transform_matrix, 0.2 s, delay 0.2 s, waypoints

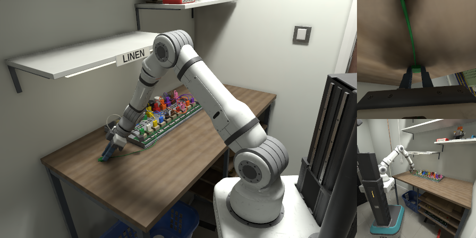R 591 -330 18, 61 20 -77, -30 95 1, 21. Base. Camera 268 553 651, 1 -88 -47, -100 1 -4
matrix: -0.734 -0.304 0.608 0.591 -0.229 0.953 0.200 -0.330 -0.640 0.008 -0.769 0.018; gripper: 0.021
base: 0.000 0.000 0.000

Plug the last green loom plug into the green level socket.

matrix: -0.734 -0.304 0.608 0.590 -0.230 0.953 0.199 -0.330 -0.640 0.007 -0.769 0.035; gripper: 0.000
